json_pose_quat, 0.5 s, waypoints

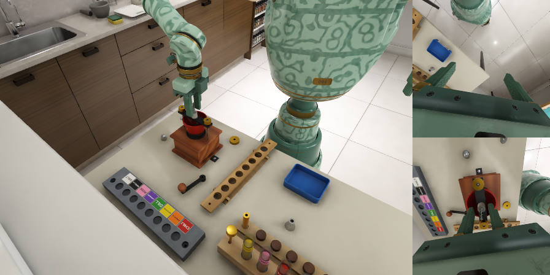R 311 -407 181, 0 0 -100, -90 44 0, 31. L 362 181 308, 0 1 -100, 0 100 1, 110. Base. Camera 917 -271 654, -71 -12 -70, -13 99 -4
{"right": {"position": [0.311, -0.407, 0.181], "rotation": [0.000, 0.528, -0.849, 0.002], "gripper": 0.031}, "left": {"position": [0.362, 0.181, 0.308], "rotation": [0.000, 0.000, -1.000, -0.003], "gripper": 0.110}, "base": [0.000, 0.000, 0.000]}

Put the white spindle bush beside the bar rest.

{"right": {"position": [0.312, -0.408, 0.164], "rotation": [-0.001, 0.528, -0.849, 0.004]}}
